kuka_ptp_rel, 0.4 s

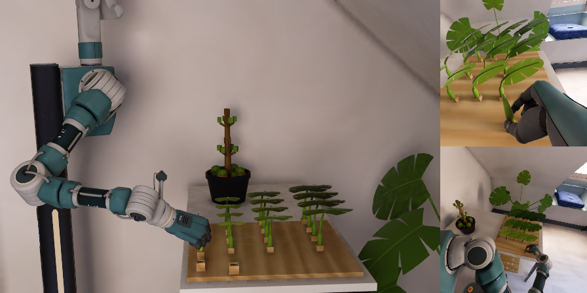R joints -47 21 53 107 92 -53 -6, 249 -452 71, 38 55 -74, 83 -56 0, 3, tips 15 33 124, 17 58 126, 7 44 71, -10 40 63, -21 39 57. Torso joints 738. Base. Camera -197 -1810 594, 35 92 -19, 93 -36 -2

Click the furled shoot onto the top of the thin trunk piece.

PTP_REL {A1 -0.48, A2 0.24, A3 0.63, A4 0.87, A5 0.02, A6 -0.27, A7 1.01}
GRIP(0.5)
SET_middle({middle_x 0.0, middle_y 0.1, middle_z -2.9})
SET_ring({ring_x 0.1, ring_y -0.1, ring_z -3.6})
SET_little({little_x -0.7, little_y 0.0, little_z -1.6})
